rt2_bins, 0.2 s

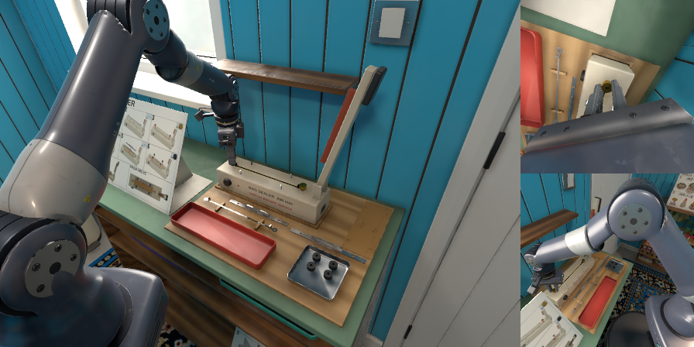R 598 -188 104, 0 0 -100, 100 1 0, 18. Base. Camera -168 -311 600, 81 4 -59, 1 -100 -6

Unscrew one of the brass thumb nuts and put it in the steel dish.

0 128 128 128 128 130 215 218 128 128 128
